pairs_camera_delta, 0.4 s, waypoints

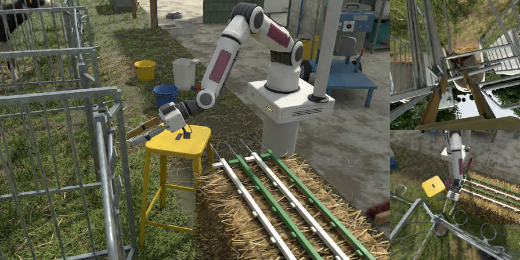R -210 26 1247, -88 47 -8, 32 46 -83, 46. Camera 1533, 0 -88 -48

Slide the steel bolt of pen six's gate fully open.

position x=-37 y=+30 z=-6 rotation rx=-1.9 ry=-3.2 rz=+4.6
